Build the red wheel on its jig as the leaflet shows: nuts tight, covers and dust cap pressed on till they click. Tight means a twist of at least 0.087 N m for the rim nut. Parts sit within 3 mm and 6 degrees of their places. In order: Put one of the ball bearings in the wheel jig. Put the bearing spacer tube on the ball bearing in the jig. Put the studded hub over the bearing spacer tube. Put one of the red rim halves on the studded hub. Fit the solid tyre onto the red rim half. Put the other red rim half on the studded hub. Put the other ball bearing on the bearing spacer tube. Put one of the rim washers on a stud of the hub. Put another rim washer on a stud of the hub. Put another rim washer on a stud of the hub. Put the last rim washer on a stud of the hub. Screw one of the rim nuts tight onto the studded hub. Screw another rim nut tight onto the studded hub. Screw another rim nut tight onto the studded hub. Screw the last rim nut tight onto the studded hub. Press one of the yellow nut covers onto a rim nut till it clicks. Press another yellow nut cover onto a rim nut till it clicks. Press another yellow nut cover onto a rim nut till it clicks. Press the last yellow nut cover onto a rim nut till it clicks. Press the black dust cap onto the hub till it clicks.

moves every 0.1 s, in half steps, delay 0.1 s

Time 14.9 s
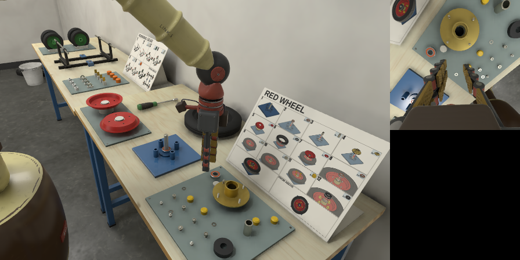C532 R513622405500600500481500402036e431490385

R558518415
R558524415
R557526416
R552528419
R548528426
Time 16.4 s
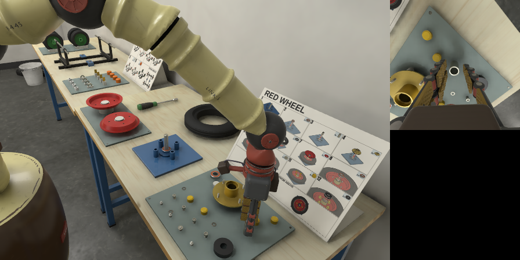C532 R539641369501600499481500402036e453510369

R497498501
R497498503
hold
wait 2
R498504499
R498510499
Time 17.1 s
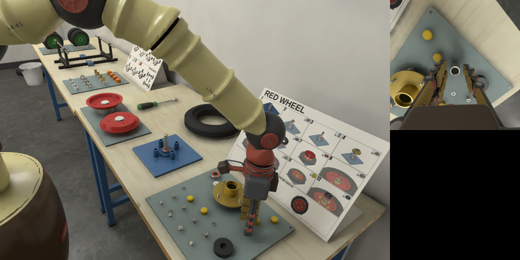C532 R539642369501600499481500402036e453510369

R496502499
R498486499
hold
hold
hold
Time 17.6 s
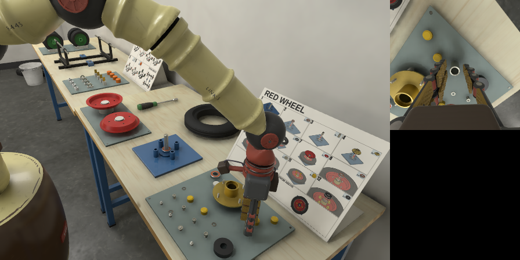C532 R539642369501600499481500402036e453510369

R498496499502500501477
hold
hold
hold
hold
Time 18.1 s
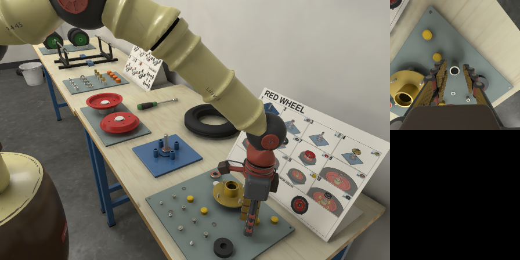C532 R539642369501600500481500402034e453510369

hold
hold
hold
hold
R498496499498500499492
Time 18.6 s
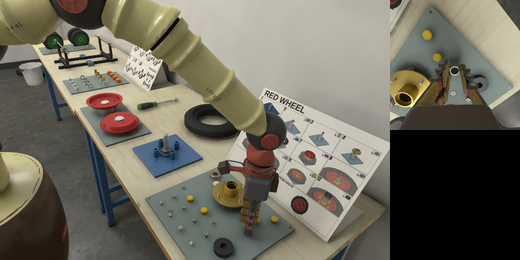C532 R539642369501600500481500402020e453510369

hold
hold
hold
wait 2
R497472503
R492450510
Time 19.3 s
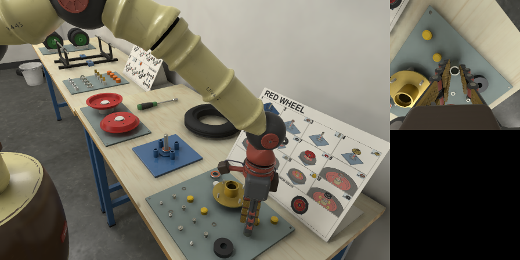C532 R539641369501600499481500402020e453510369

R479438529
R462446548
R450456569
R441464583
R436470590
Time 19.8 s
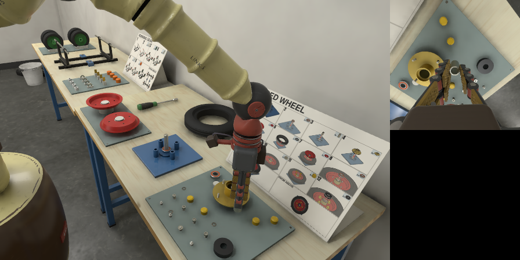C532 R531629381502600499481500402020e445500374

R436468590
R436472590
R437474588
R437478588
R436480590
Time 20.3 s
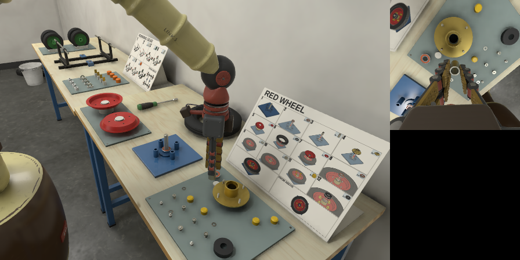C532 R514622405502600499481499402020e432491384

R434480589
R434480589
R436480590
R436482590
R436482590
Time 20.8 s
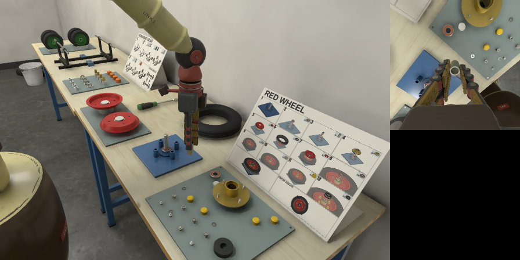C532 R497618429501600499481499402020e421485393

R434482589
R435480587
R439482582
R449488571
R462496554504500501500
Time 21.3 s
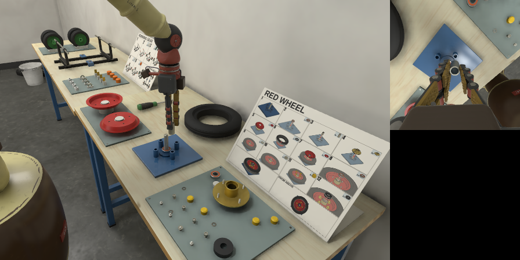C532 R480614452501600499481499402020e412483402

R476512532
R486526514
R495520502
hold
hold
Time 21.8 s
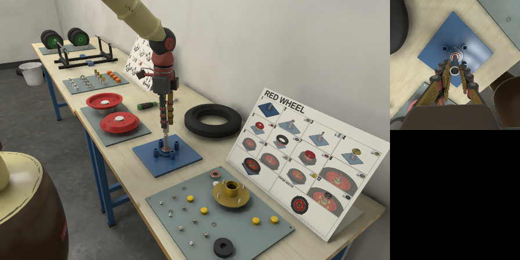C532 R476618459500600500481500402020e411484406

hold
hold
hold
hold
R499496496
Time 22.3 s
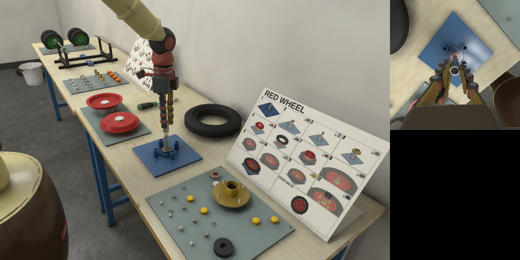C532 R476618459501600500481500402020e411484406

hold
hold
hold
R499504497
R498510495
R498514495
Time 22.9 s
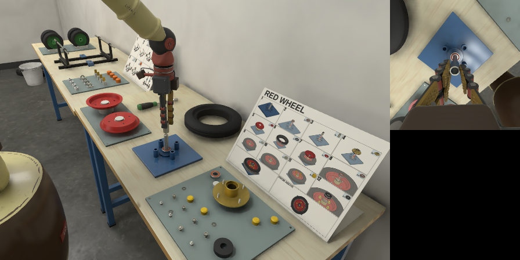C532 R476618459501600500481500402020e412485406

R499516497
R499532497
R499548497
R499558497
R499556497
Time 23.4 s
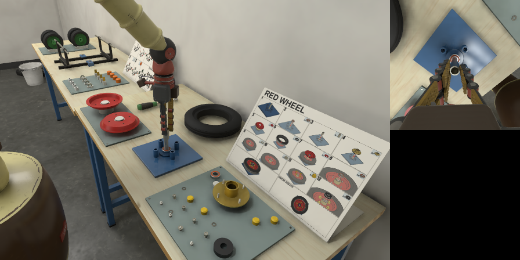C532 R476627459500600500481500402020e415488409

R499538497
R499520497
R499506497
hold
hold
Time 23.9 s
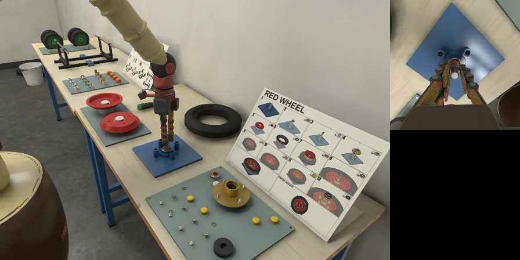C532 R476636459501600500481500402020e418493412

R499498497500500500514
R499498497500500500510
hold
hold
hold
hold
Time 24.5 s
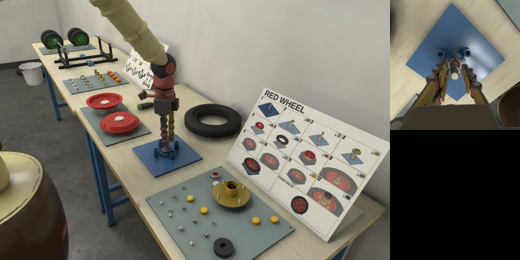C532 R476637459501600500481500402031e419493412

hold
hold
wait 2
R499472497
R499446496500500500528
R507428487
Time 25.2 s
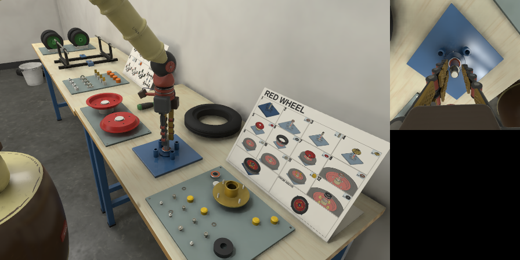C532 R476633459501600500481500402030e418492411

R516430474
R539452457
R556478439
R567500424
R574504418
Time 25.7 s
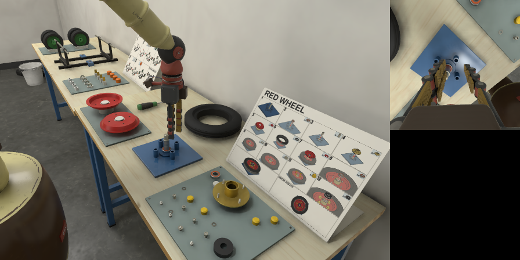C532 R485622448500600501481501402045e416486403

R573506416
R573504416
R573506416
R573506416
R573508416
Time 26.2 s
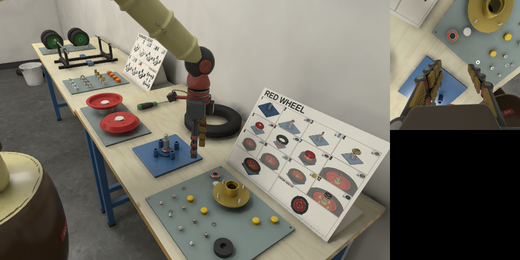C532 R506624426500600501481501402058e427490395

R575508416
R573506416
R571506419
R558510432
R545518446
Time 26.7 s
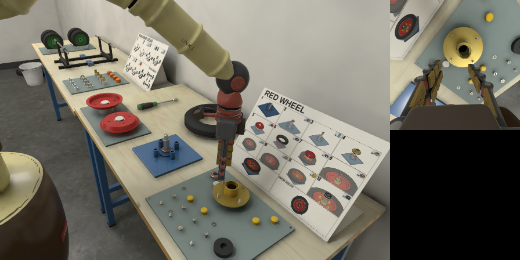C532 R525627405500600501481501402058e440497386

R527528467
R512532485
R501522496
hold
R496498499
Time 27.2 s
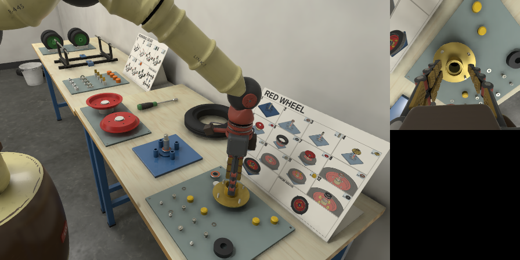C532 R531634399500600500481500402058e446503383

hold
hold
R501504498
R499512497
R498510499
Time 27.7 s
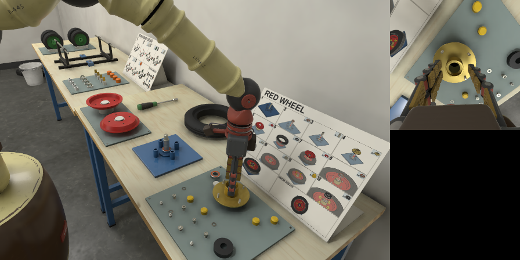C532 R531635399501600500481500402058e446504384

hold
hold
R497496497500500500474
hold
hold
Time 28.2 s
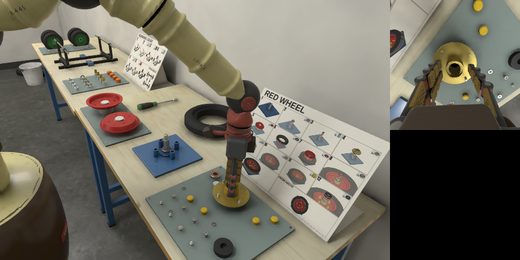C532 R531636399501600500481500402058e447504384

hold
hold
hold
hold
hold
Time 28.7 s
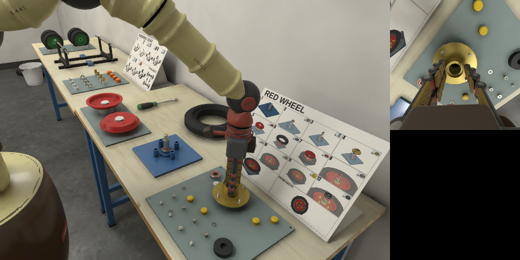C532 R531636399500600500481500402041e447504384

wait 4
R497496497
hold
hold
R494472498
R490448503
R483428517
R466426535
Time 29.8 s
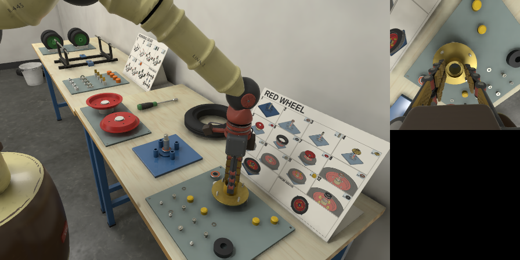C532 R530632400500600500481500402041e445502384

R448438556500496500500
R435454570500494500500
R428466576500494500500
R428468576502494501500
R428466576502494501500
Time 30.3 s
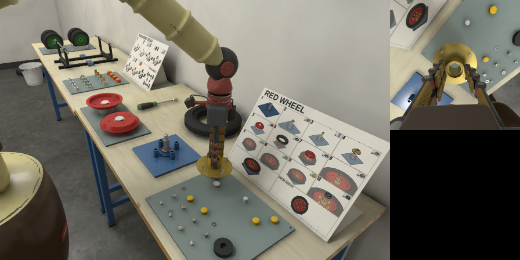C532 R514619417501600500484500401041e429490390

R426466576501494503500
R428466576501494503500
R428468576502494501500
R428468576
R426470576500496500500
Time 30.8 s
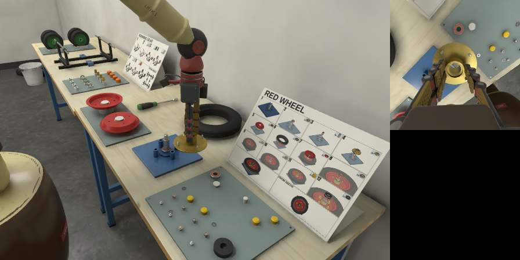C532 R497613435501600500489500401041e419484396

R429472574500494500500
R433476569501494503500
R446482557501496503500
R459492543502496501500
R474510525
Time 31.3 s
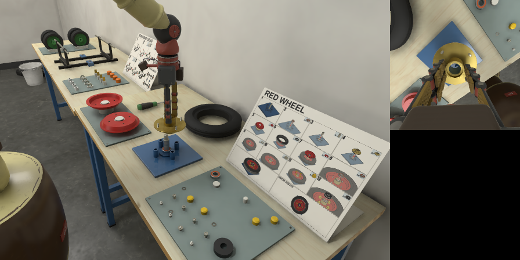C532 R479608455501600499494499400041e409481401

R485522512
R495516502
hold
hold
hold
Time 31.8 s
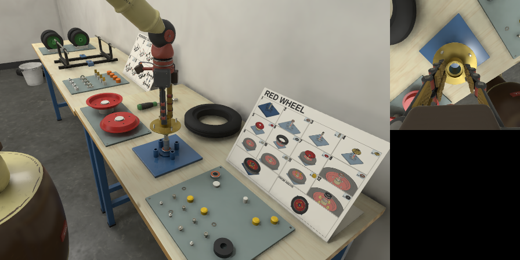C532 R476612459501600500495500400041e409482404

R499500496
R499512496
R499532496
R499546497
R499554497
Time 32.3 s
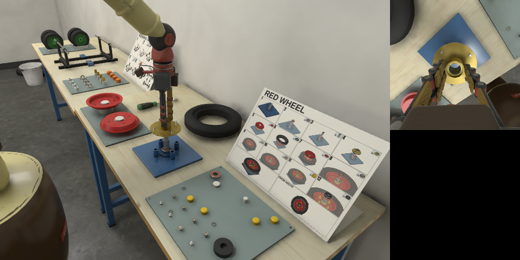C532 R476616458501600500495500400041e410484405

R498552499
R497538501496498501500
R499522504489498500500
R501508504492500499500
R497502501
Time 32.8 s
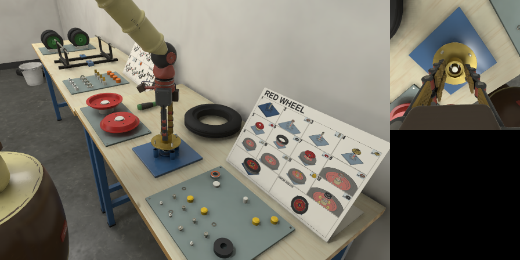C532 R476630459500600496495496400041e416490411

R498496495
R497494490502500501500
R497494490506500500500
R497494490509500499500
R498494493506500500500
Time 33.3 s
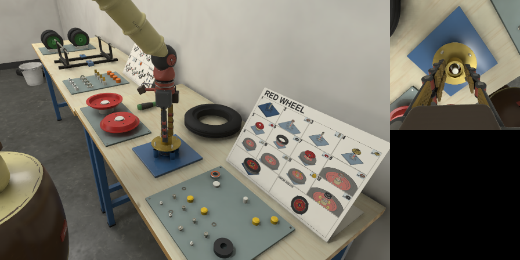C532 R476631459500600497495497400041e416491411

R499496497502500501500
R498498499
R498502499
R498502499
R499502497
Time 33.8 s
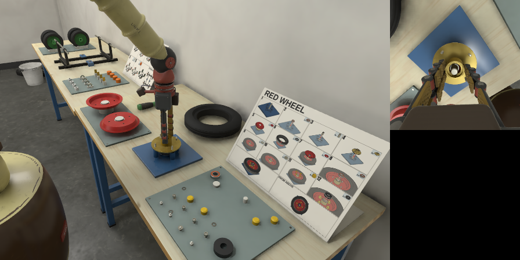C532 R476632458500600500495500400041e417491410

hold
hold
R499496497500500500515
R499496497500500500509
hold
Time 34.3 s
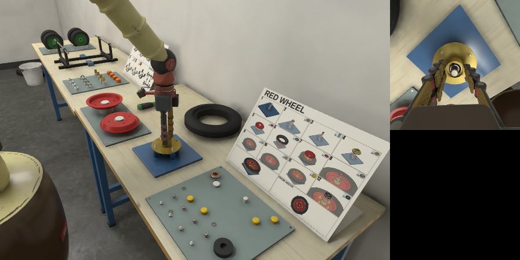C532 R476634459500600500495500400041e417491411

hold
hold
R497498497
hold
hold
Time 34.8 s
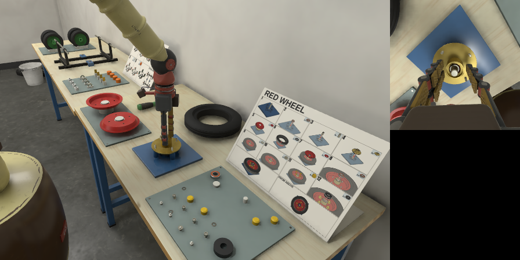C532 R476634458500600500495500400050e417491411

hold
R499472497500500500466
R496448499
R494436500503496497500
R487444500503492497500
R479464505506482494500
